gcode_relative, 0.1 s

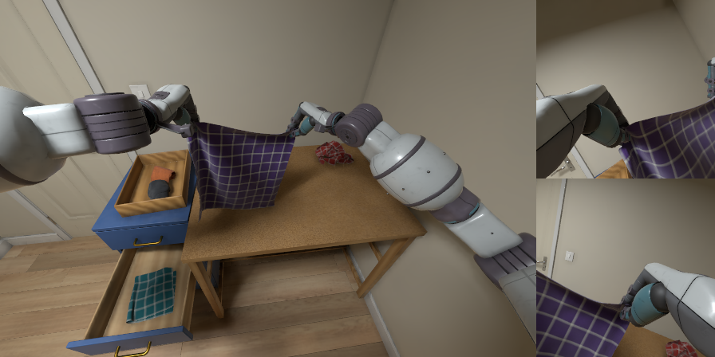R 793 -171 1163, 44 43 -79, 86 7 51, 0, tips 19 50 153, 30 63 155, 6 60 154. L 708 132 1252, 57 -14 -81, -80 9 -59, 0, tips 17 -49 154, 26 -62 154, 6 -63 156. Base. Head -7 41. Camera 165 -10 1506, 75 -9 -66, -12 -99 0

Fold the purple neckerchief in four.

T1 G91 G1 X0.1 Y-5.4 Z5.8 A-2.6 B-0.8 C0.5 S0.6
T2 G91 G1 X-2.8 Y-2.8 Z-6.2 A0.6 B0.6 C2.6 S0.0
